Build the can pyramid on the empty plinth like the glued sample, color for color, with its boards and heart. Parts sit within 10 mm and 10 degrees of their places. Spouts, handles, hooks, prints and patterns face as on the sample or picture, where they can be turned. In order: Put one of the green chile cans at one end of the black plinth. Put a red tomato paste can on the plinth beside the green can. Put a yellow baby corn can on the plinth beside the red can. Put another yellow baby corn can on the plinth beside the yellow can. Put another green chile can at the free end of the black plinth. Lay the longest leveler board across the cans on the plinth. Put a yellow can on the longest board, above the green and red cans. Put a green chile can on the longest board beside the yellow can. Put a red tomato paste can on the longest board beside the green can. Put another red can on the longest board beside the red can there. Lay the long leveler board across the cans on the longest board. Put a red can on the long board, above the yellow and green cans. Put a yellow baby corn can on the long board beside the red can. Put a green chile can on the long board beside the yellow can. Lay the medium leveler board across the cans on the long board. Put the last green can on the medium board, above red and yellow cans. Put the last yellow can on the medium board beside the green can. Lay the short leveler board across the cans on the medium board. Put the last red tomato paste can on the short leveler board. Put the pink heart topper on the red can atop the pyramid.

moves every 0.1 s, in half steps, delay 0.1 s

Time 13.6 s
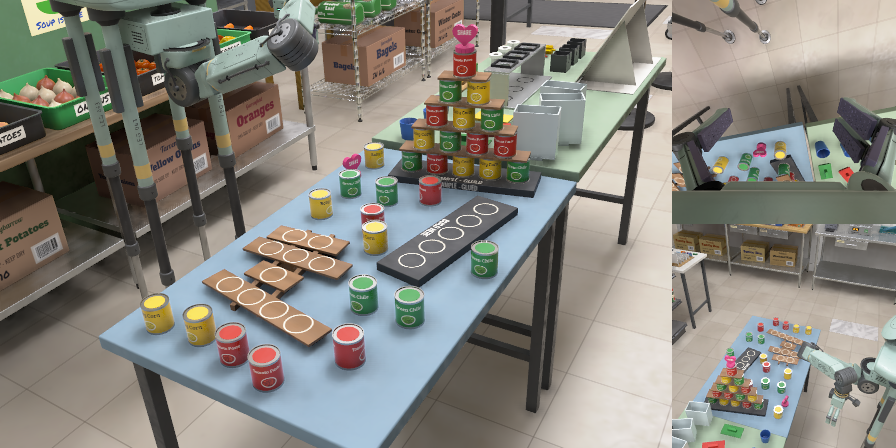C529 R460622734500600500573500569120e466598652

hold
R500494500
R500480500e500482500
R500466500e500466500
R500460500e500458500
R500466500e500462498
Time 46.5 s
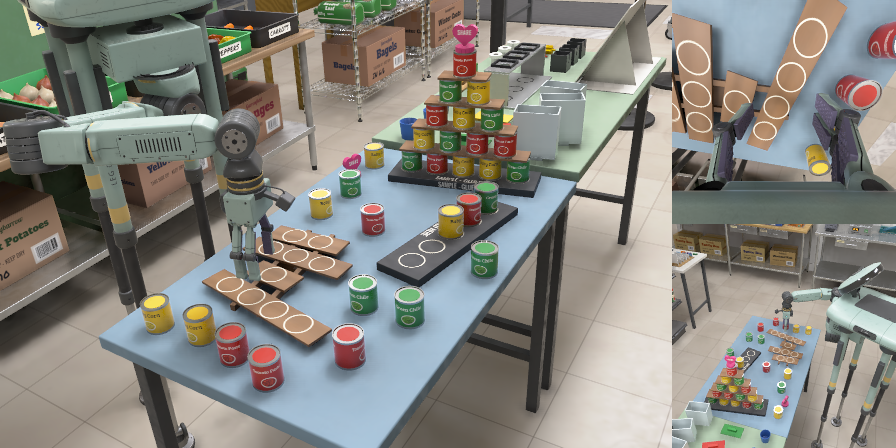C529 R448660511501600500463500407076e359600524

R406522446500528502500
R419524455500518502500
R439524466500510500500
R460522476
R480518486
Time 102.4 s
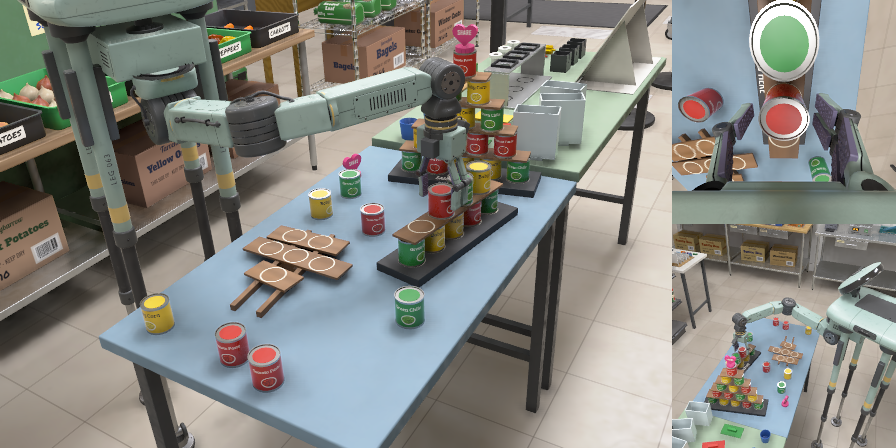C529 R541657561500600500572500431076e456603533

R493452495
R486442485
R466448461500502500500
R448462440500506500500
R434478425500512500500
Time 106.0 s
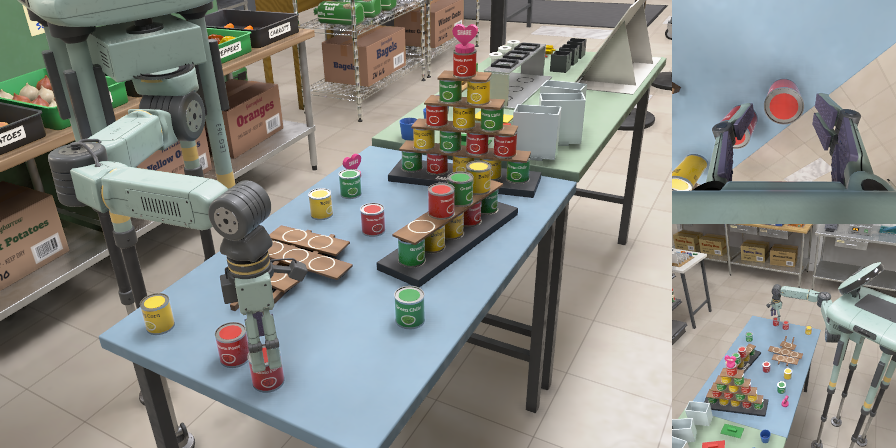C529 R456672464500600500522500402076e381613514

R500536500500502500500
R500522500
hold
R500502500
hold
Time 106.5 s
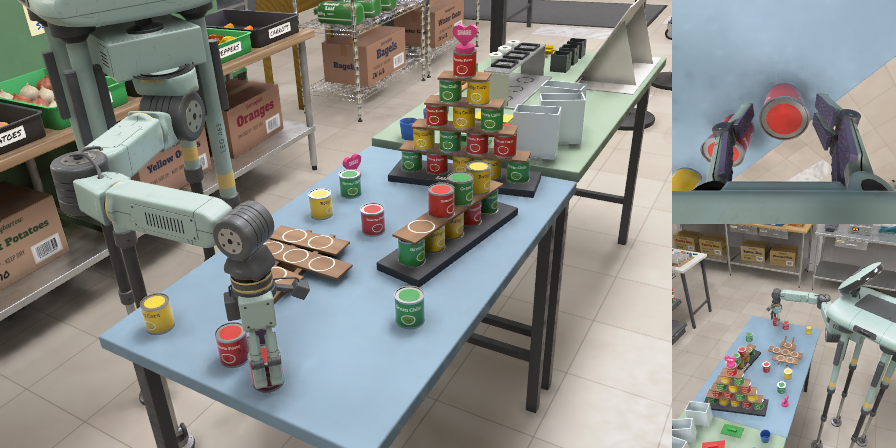C529 R456679464500600500521500402076e381616514

hold
R500500500500500500460
R502500500500500500460
R502500500500500500460
R500500500500500500460
R498500500500500500460
R500500500500500500460
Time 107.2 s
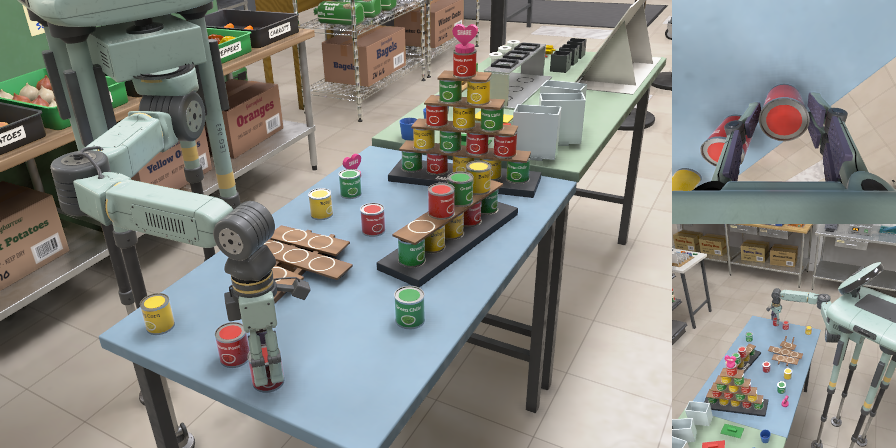C529 R457679464500600500521500402054e381616514

R500500500500500500490
R500500500500500500490
R500500500500500500490
hold
R500492500
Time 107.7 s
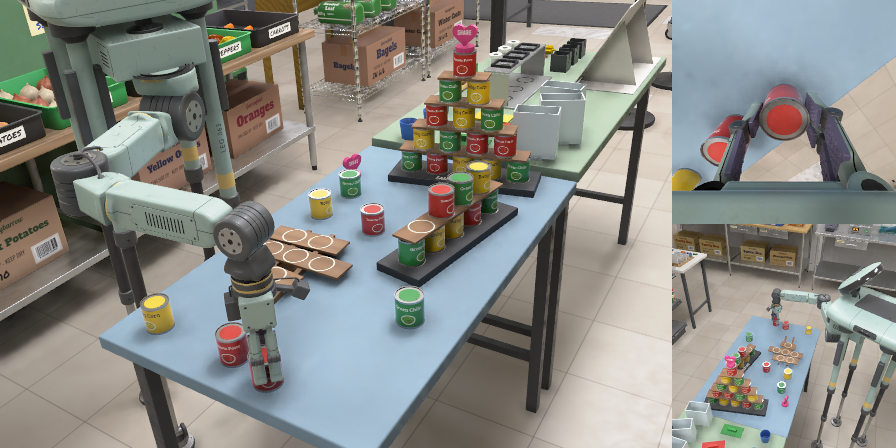C529 R456679464500600500521500402052e381616514

R500478500
R505456507
R515434519500498500500
R532426536500494500500
R551436556500490500500
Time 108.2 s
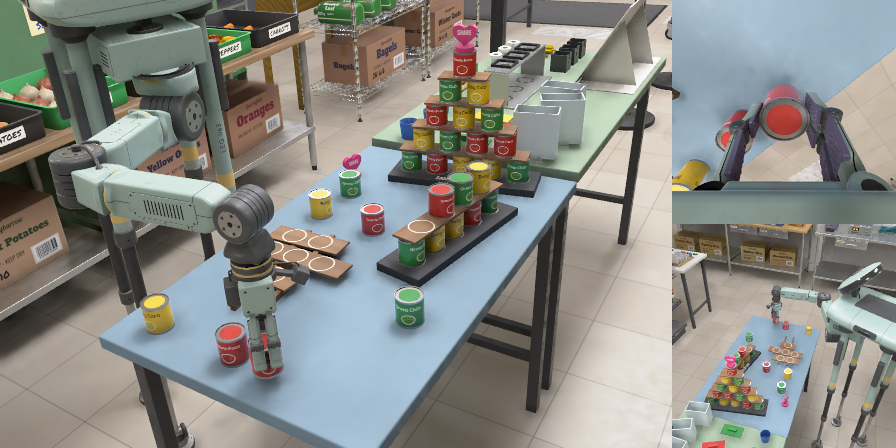C529 R458670466500600500521500402052e381611514

R560448570502486500500
R566460575502482500500
R567466577500482500500e535490496
R569470578500482500500
R570474582502482500500
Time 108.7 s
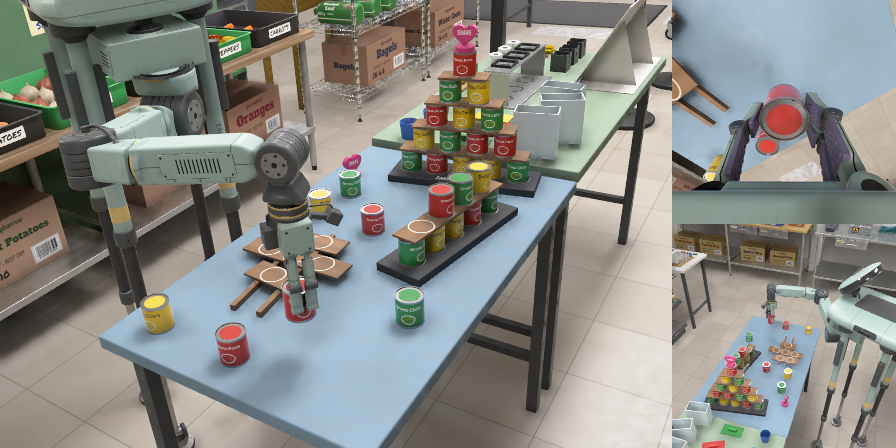C529 R473657484500600499534500406052e388605514

R569478580502482500500
R570482582500482500500
R571488580500482500500
R572490582500480498500
R571492580500482498500
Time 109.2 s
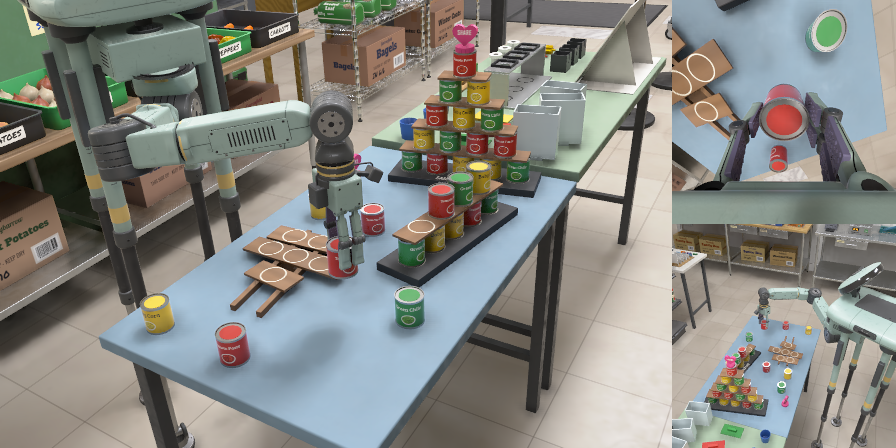C529 R492652506499600500549500413052e403601514

R570492582500482498500
R572494584500482500500
R572496582500482500500
R573496580500482500500
R571498580500482498500
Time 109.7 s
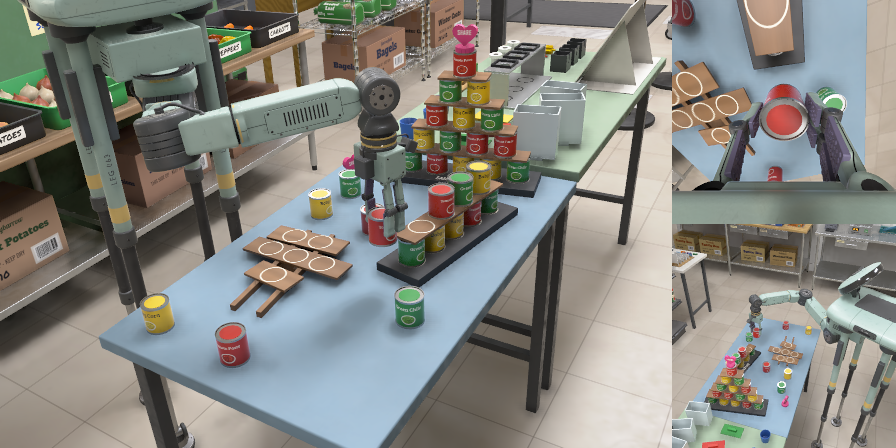C529 R511650528500600500563500423052e422600517

R565502577500484498500
R557506565500490498500
R544508549500496500500
R529510532
R517512519
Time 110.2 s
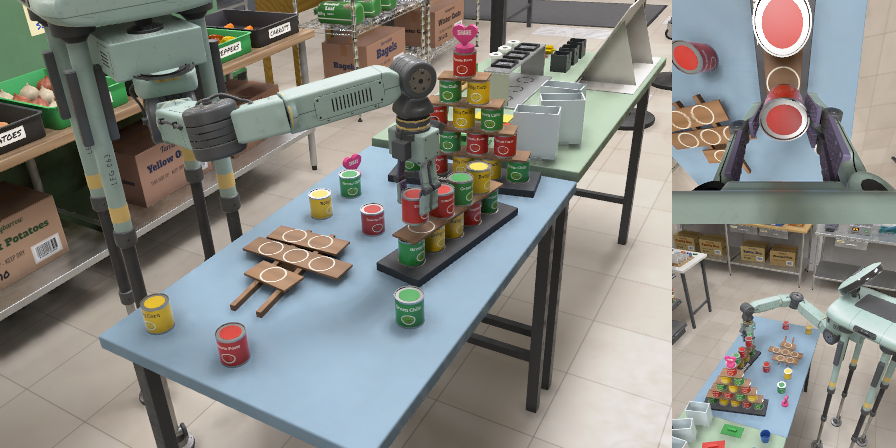C529 R528652547500600500572500431052e442600525

R507510507
hold
hold
hold
hold
R500510500
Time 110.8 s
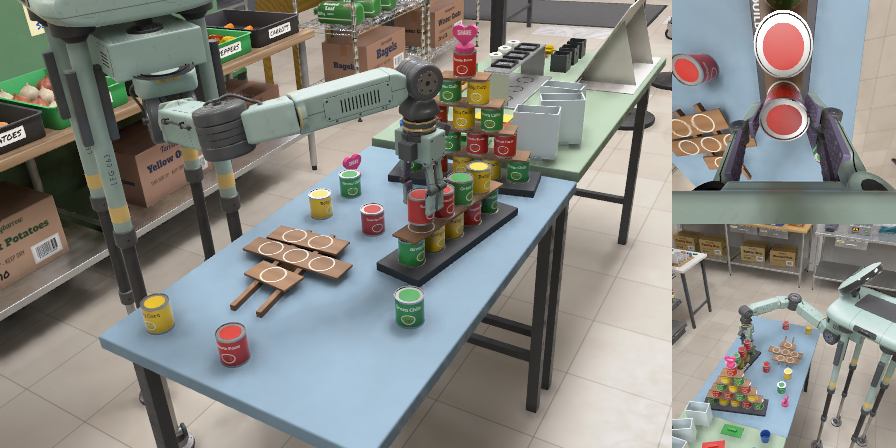C529 R530653549500600500572500430052e443601525

R500520502
R500522502
R500516500
R500508498
hold
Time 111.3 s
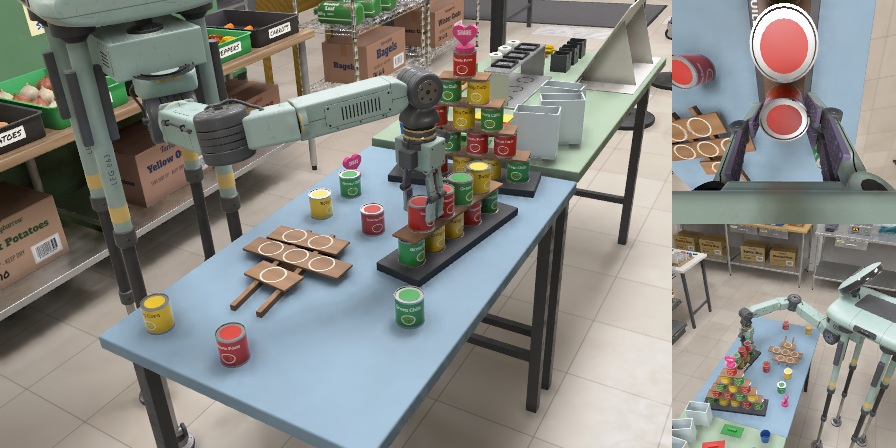C529 R530658549500600500572500430052e443603524

R500500500500498500500
hold
hold
R500502500500500500520
hold
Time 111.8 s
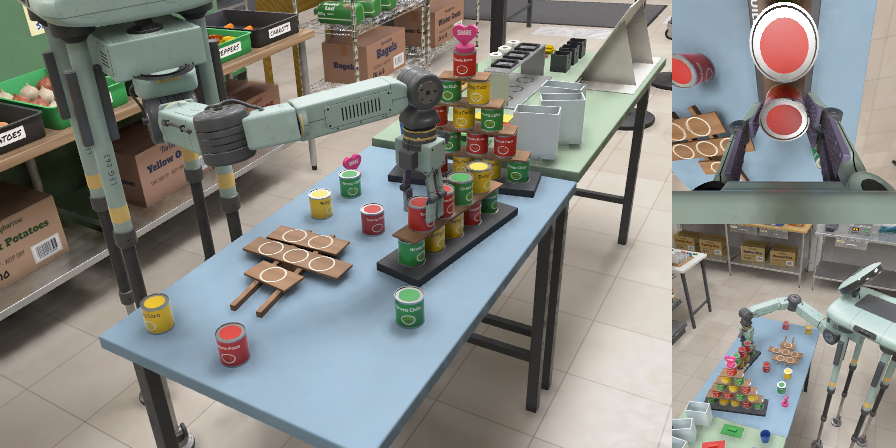C529 R530658549500600500572500431052e443603524

hold
hold
hold
hold
R500496500
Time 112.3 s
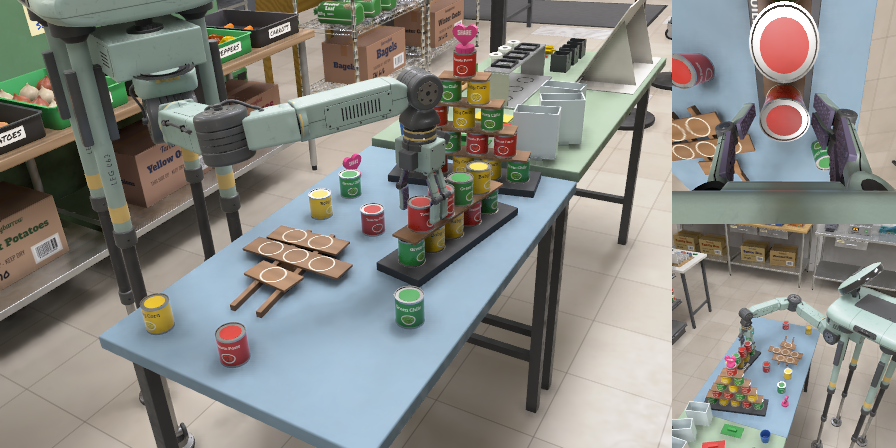C529 R530658549500600500572500431072e443603524

R500484500
R498468500
R490452498500502500500
R480444496500504500500
R467452494500514500500
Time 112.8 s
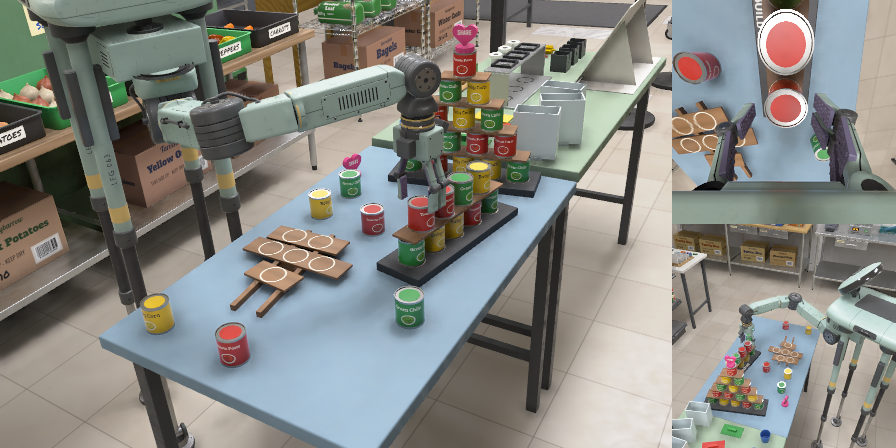C529 R528648549500600500571500430072e441598524

R456472494502526500500
R454486494502532500500
R453494491500536500500
R452502493500538500500
R454506494500538502500e456504484
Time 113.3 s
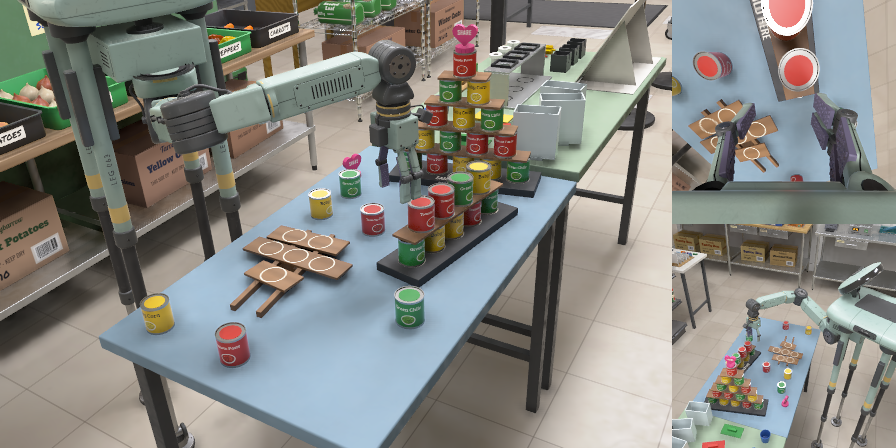C529 R517644547501600500551499414072e432595521

R454510494500538502500e460504487
R456514494502536500500e457500488
R456520494502538500500
R458522494500536502500
R458524494500536502500
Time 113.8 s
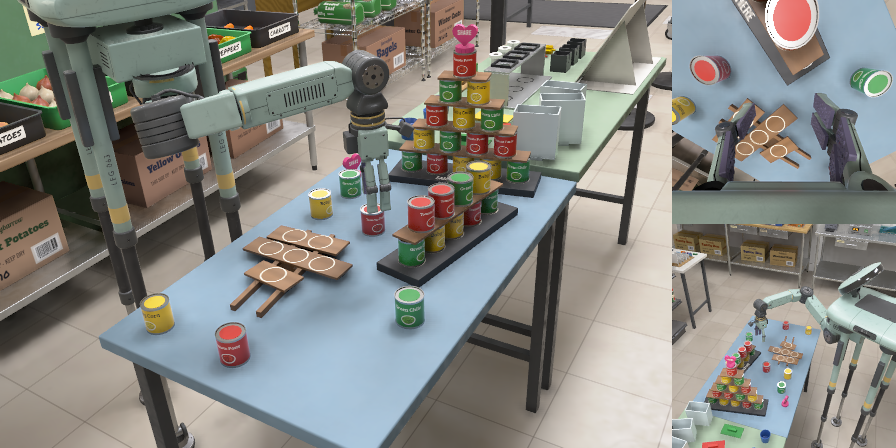C529 R505648545501600500518500402072e420595517

R462524495500536500500
R462528495500538500500
R462530495500538500500
R464528495502536500500
R462530495502538500500
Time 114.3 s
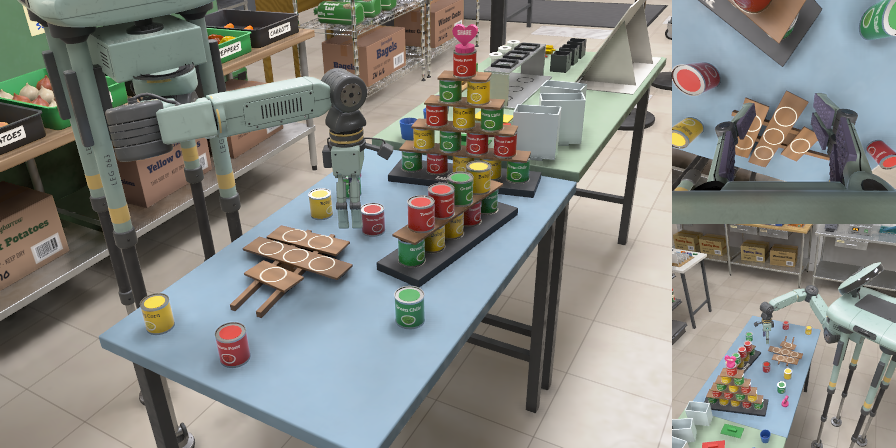C529 R494655544500600500484500401072e410595516

R464532495500538500500
R466532496500536500500
R468532496500534500500
R470536497500532502500
R474540497500524502500
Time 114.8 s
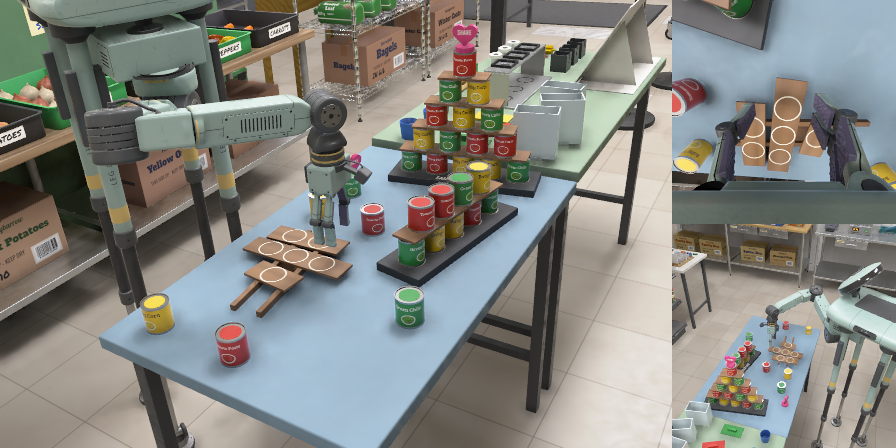C529 R485664543500600500452500412072e400596515

R480538498500514500500
R488530498
R494522499500502500500
R500510500
hold
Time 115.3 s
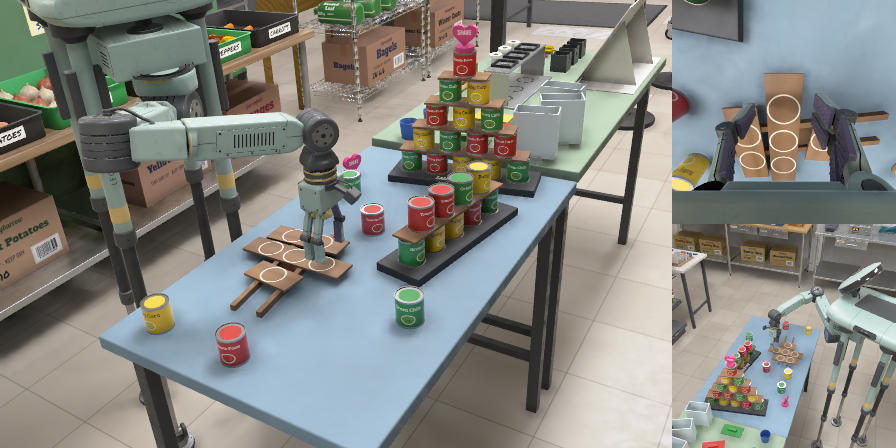C529 R481672543500600500444500417072e397598514

R500500500
hold
R500502500
R500514500
R500528500
R500538500e503526494
R500542500
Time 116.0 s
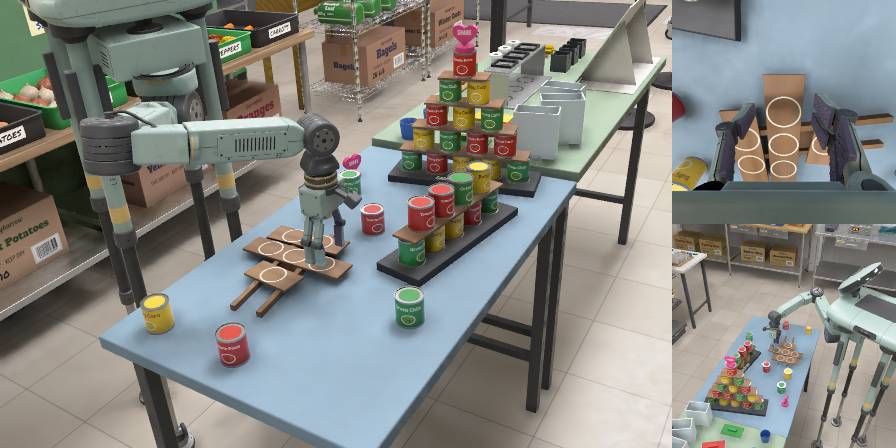C529 R482675543500600500444500417072e397600514

R500534500
R502522500
R500508500
hold
hold
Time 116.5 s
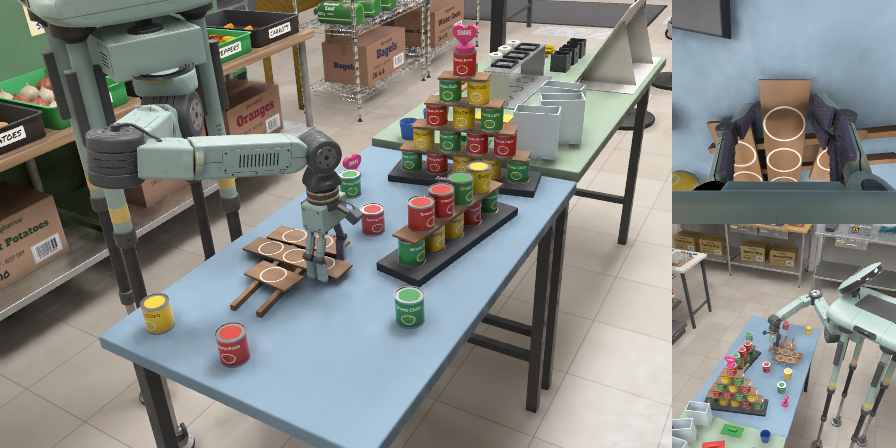C529 R482683543500600500444500417072e398605513

R500500500
R500500500500500500460
R500500500500500500460
R500500500500500500460
R500500500500500500460
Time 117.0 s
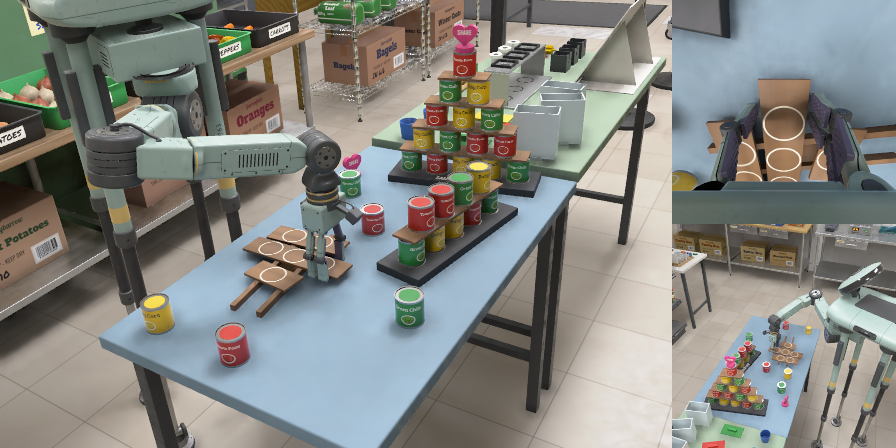C529 R482683543500600500444500417062e398605513

R500500500500500500460
R500500500500500500490
R500500500500500500490
R500500500500500500490
R500498500
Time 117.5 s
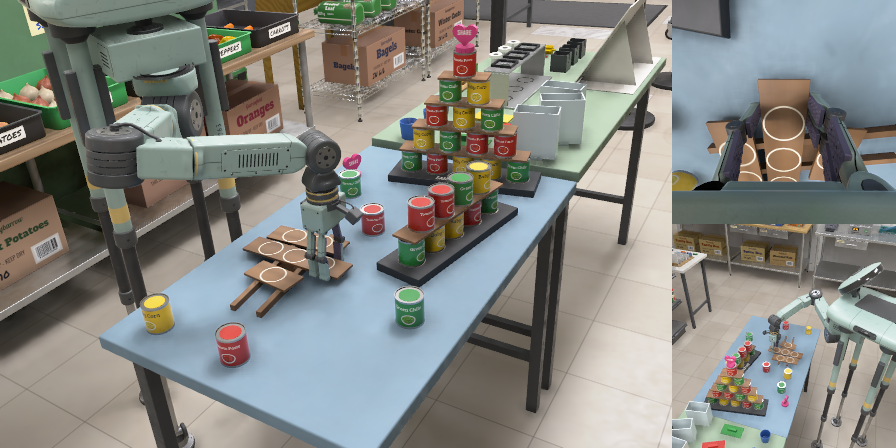C529 R482683543500600500444500417057e398605513

R500484500
R502466500
R511442506500498500500
R524426515500494500500
R540426524500484502500
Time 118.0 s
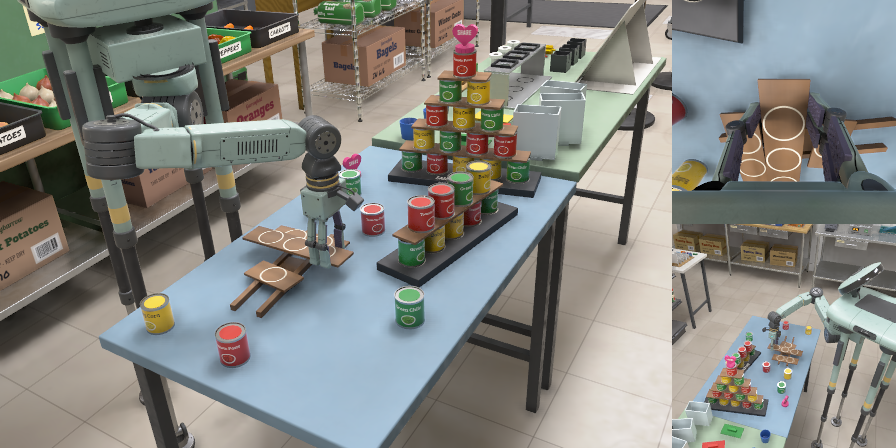C529 R483673543501600500445500417057e398601514

R553436530502472502500
R561444536502464500500
R561450536500462500500
R563454536500462500500
R561458534500464500500
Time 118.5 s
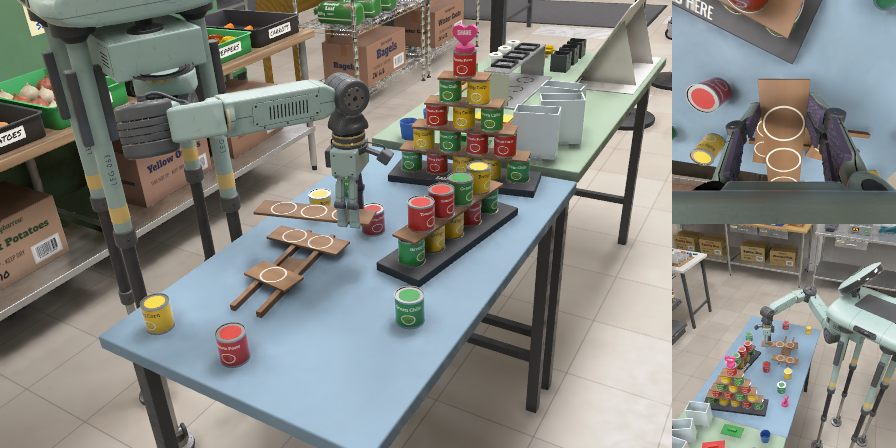C529 R499656553500600500474500404057e417594517

R561458534500462498500
R563456534500462498500
R563458534500464500500
R563462534500464500500
R567464533500462500500
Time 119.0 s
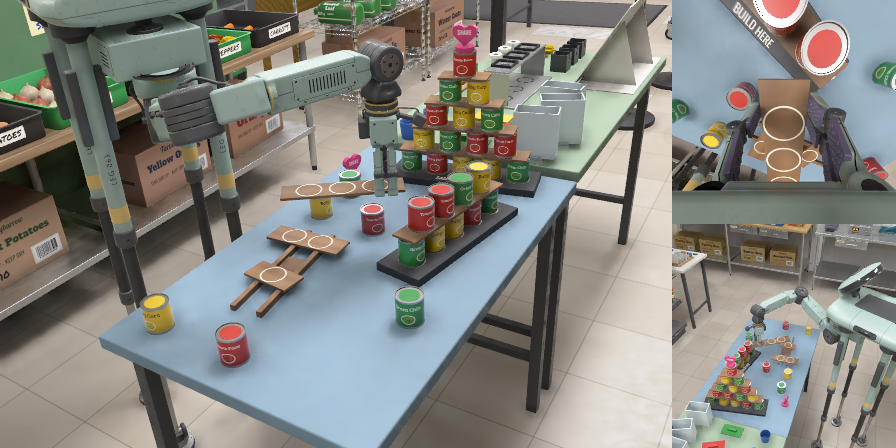C529 R516645562500600500508500400057e435591524

R569470533500462500500
R571478533500462498500
R573482534500462498500
R573490534498464500500
R575496534498464500500
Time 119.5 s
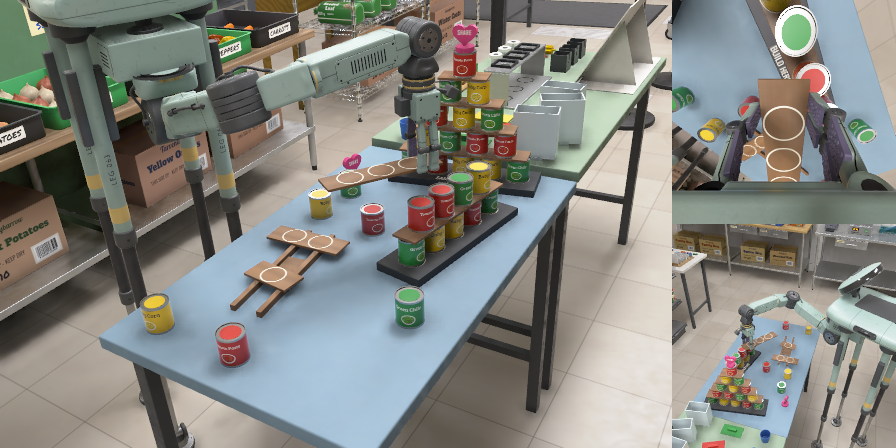C529 R533639570500600501540501408057e450591532

R575502534500462498500
R575506534500462498500
R575512534498466498500
R575518534498470498500
R560522525498482498500
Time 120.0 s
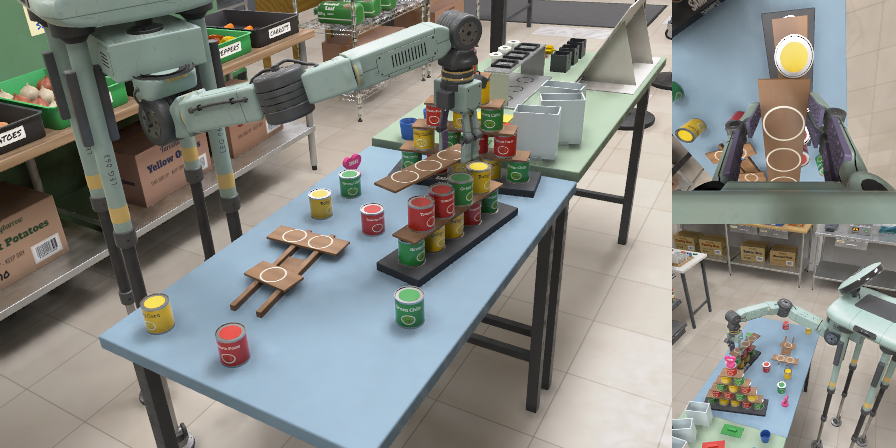C529 R554641580500600500568501427057e468594548

R545524519500492498500
R526522511
R513520504
R504510501498500500500
hold
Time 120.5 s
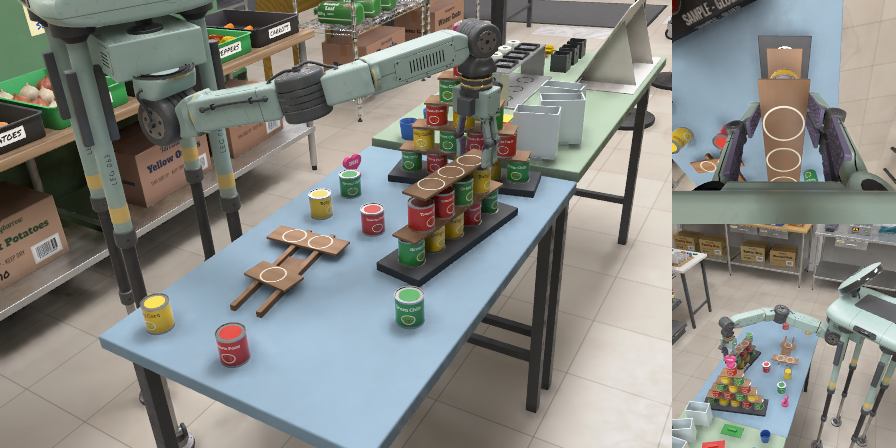C529 R562646584500600500572500431057e476598558

hold
hold
R498510498
R498520498
R500522498
R500516500
